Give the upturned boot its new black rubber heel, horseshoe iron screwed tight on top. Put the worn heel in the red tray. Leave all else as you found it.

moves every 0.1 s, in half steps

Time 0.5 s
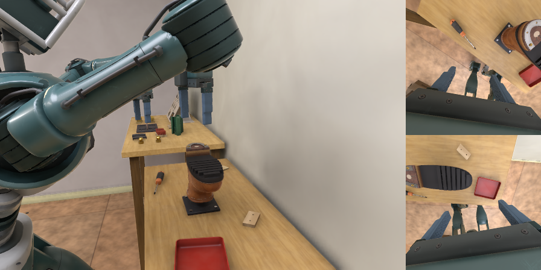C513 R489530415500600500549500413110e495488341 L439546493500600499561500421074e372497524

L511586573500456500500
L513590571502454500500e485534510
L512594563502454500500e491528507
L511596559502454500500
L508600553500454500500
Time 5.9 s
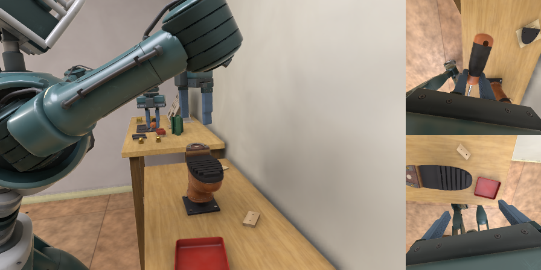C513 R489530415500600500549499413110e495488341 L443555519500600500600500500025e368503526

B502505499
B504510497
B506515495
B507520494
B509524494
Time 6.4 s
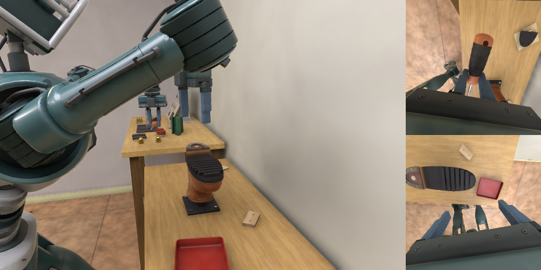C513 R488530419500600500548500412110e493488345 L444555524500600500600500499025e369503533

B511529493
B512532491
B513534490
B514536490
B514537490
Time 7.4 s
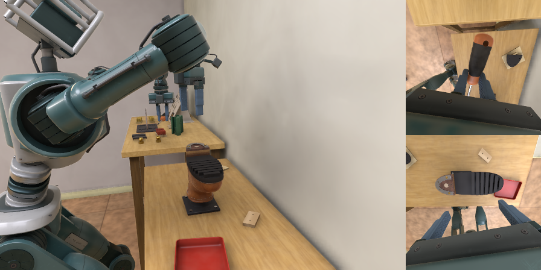C513 R485530451500600500542499409110e485488377 L448556558500600500600500491025e374503572

B511530492
B509526493
B508521494
B506516495
B505512497
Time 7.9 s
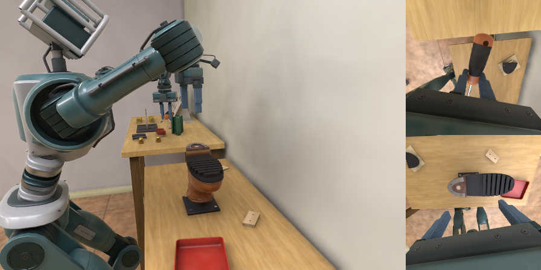C513 R485530462500600500539499408110e483488388 L450556571500600500599500489025e377503586

B503507498
hold
hold
hold
hold
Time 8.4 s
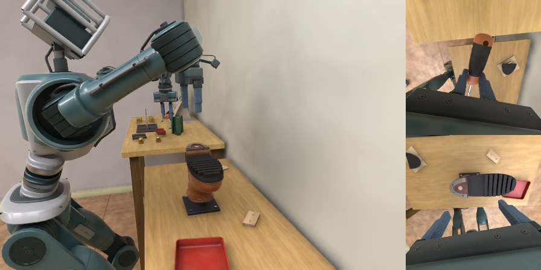C513 R485530463500600500539500408110e483488389 L451555572500600500599500489025e377503588

hold
R500498502502516500460
R501494506506534499460 L502498498500498500500
R502490510508552499460 L508496485496484501500
R502490510510564498463 L515492469490468504500
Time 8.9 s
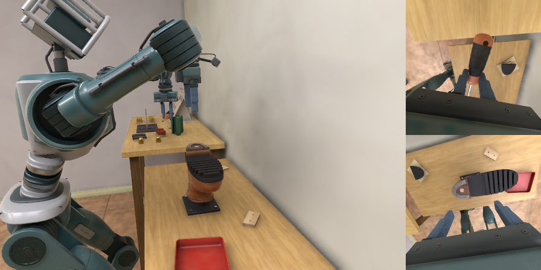C513 R485529465501600503518503402088e482487389 L451555571500600499600500493025e378503588

R502490512512568500500e488484490 L523488454485452508500
R502488512512568502500e486482490 L528486445483442511500
R502488512513568504500e488484490 L531484440483436511500
R502488512513568504500 L531484438484436513500
R502488512513568506500 L531484438484436517500
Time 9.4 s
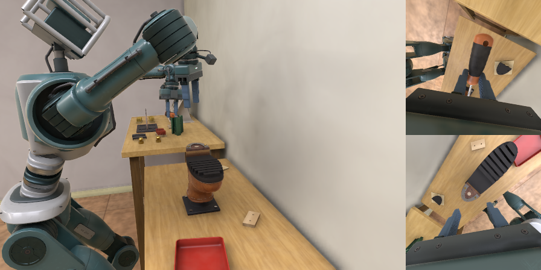C513 R485526468504599512458513410060e479483386 L458552557495599484590512542025e389499585

R502488512513568506500 L531484438485436519500
R504488512515568508500 L531484438485436521500e541482479
R502488512516568510500 L531484438485438523500e541480477
R502488510516566512500 L531484438488438526500
R502488512516566512500e484484490 L531484440488438528500
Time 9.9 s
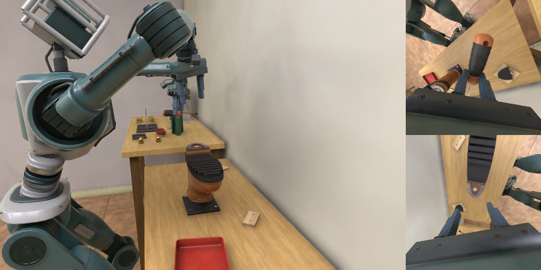C513 R486523471507597522413517453060e477481384 L467547541489594467549534580025e400495579

R502488512516566514500e485484492 L529484441489440530500
R502486512516566514500e487486494 L529482441489442530500
R502488510517564516500e489488492 L531482440491442532500
R502488510517564518500e487488492 L531482438491442536500
R502488512517564520500e487488494 L531482438492444538500
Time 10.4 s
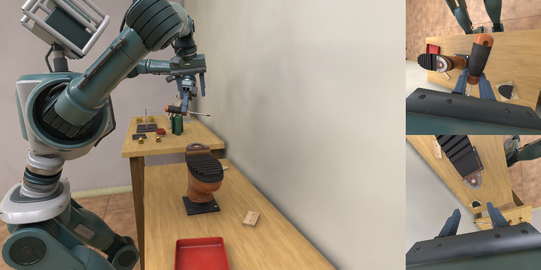C513 R486520474510594531401506512060e473477382 L475543525484586451490548587025e411492572

R502486512517564520500 L531484440492446540500
R502488512518564522500 L531482440492446542500
R502488512518564522500 L529482441493448544500
R502488512520564523500 L529482441495450543500
R502486512520562523500 L531482440495452545500
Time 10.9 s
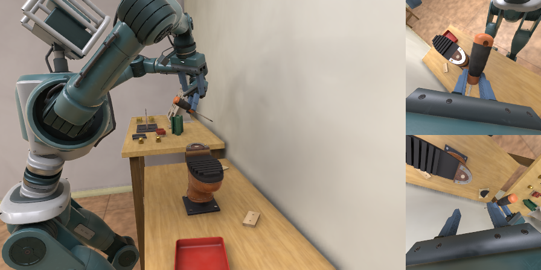C513 R487516477513591540425483563060e470474380 L483539510480575438435538566025e422491563

R502488510520562525500e483484493 L531482440495452547500
R502488512520560527500e481482495 L531482442496454549500
R502488512521560529500 L526484449497462545500
R502486512521560529500 L522486458496470537500
R502486510521558531500 L514490472498480525500
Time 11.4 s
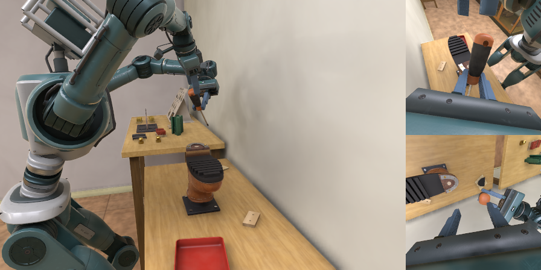C513 R487513480515586548475456586060e466471379 L491534496476564427407506536025e431493553

R502488510521556531500 L508494485498488514500
R502488510518550527500 L503498493499494506500
R501490508516540522500
R501494506510526515500
R500498502506516509500
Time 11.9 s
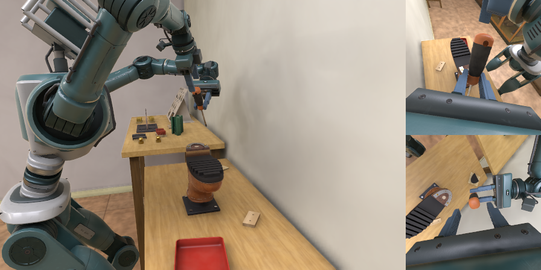C513 R488511482517582555520443579060e463468378 L492533494476562425405500530025e432493552

R500498502503508506500
hold
hold
hold
R504520515502500498500
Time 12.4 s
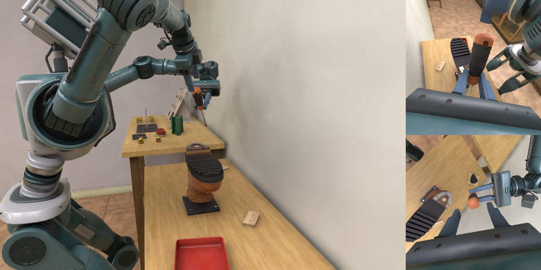C513 R488510482517582555525442578060e463468378 L492533494476562425405500530025e432493552

R507540531503502495486
R511560543
R515564544
R514556538
R510540527
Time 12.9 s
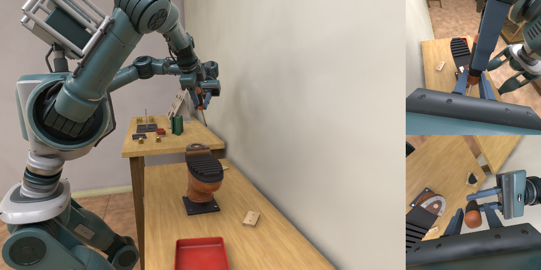C513 R491524492519581556524441577046e467468388 L492534494476562425405500530025e432493552

R504520515
hold
R500500500
R500500498500500500460
R500500498500500500460
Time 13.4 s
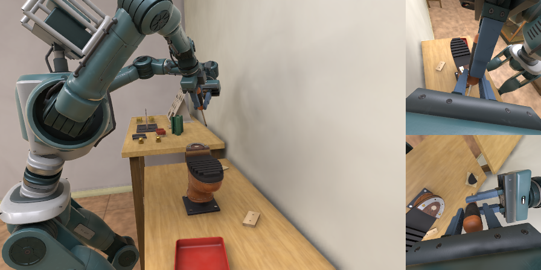C513 R491526494519580556524441577038e468468390 L492533494476562425405500530025e432493552

R500500500500500500460
R500500500500500500466
hold
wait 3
L500500500500500502525
hold
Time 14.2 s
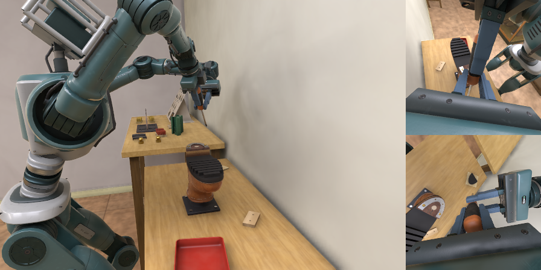C513 R491526494519581556525441577027e468468390 L492533494476562425405500531025e432493552

hold
hold
hold
hold
L503496506
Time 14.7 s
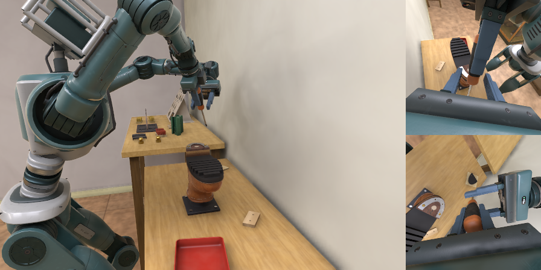C513 R491527494519581556524441577027e468468390 L492533494476562425405500530050e432493551

L504486515e499492496
L508476527
L512468537
R503500493495504505500 L510496527506500497540
R505498483486512512500 L504548497515500494500
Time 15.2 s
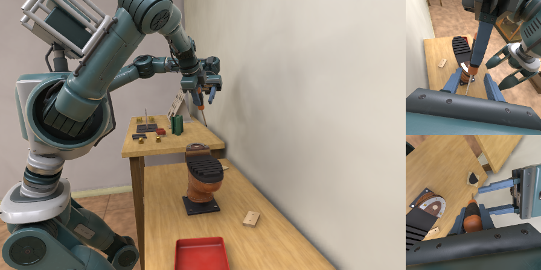C513 R492527493518582553527443578027e468468390 L494531501477564427405500530055e432492550

R508496470475520520500 L498588472523500492500
R510494460464528528500 L494600464527500492500
R511496452458532531500 L495592468525500492500
R510498450456536529500 L496578472521500493500e507492479
R509500454459534523500 L497558480517500493500
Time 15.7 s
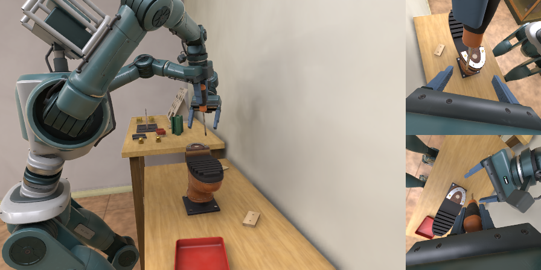C513 R494526482507598519559481579027e467465399 L493554492481579442405500531090e434492548

R508502460464530518500 L498536486512500496500
R506504471474522512500e511506529 L499518494
R504508485483514507500e515514518 L500508498
R501506494490506504500e512510510
R500502498496502501500
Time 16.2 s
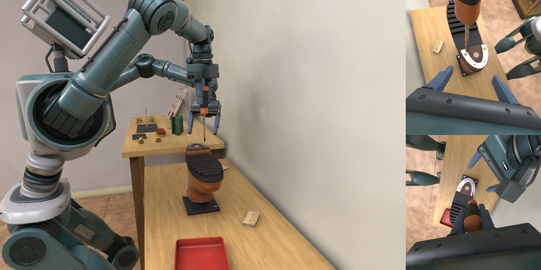C513 R495527477500600500570500571027e469466406 L493557491482581445405500531090e435492546

hold
hold
hold
R500508500500546498500e498500498
R500514498502586498500e496496499
R500516498502568498500e496496499
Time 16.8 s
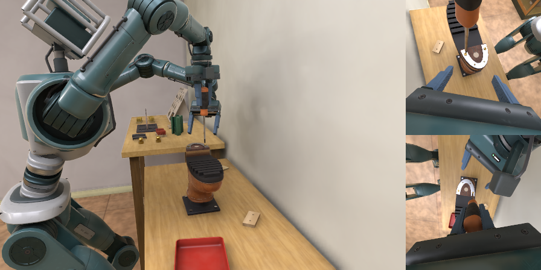C513 R495528476502600500588499547027e469466406 L493557491482581445405500531090e435492546

R500512498
R500508500
R500508500498492500500
R500508500498454500500
R500508500498412500500
